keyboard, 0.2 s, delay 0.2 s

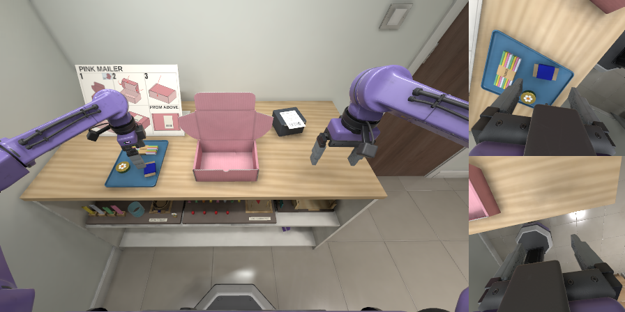R 270 400 323, 0 100 0, 100 0 -2, 94. L -336 514 438, 0 100 -1, 32 -1 -95, 94. Base. Head 0 50. Camera 619, 0 77 64, 100 0 0

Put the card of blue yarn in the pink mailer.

-
